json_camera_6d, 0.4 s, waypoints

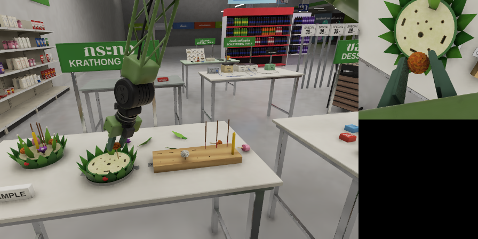R -229 101 750, -40 75 53, 67 -15 73, 35. Base. Camera 490, -3 -93 -36
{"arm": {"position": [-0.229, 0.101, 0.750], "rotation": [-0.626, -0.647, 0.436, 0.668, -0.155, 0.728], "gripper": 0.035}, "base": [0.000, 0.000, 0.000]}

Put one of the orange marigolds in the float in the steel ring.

{"arm": {"position": [-0.296, 0.106, 0.759], "rotation": [-0.615, -0.788, 0.032, 0.432, -0.302, 0.850], "gripper": 0.029}, "base": [0.000, 0.000, 0.000]}
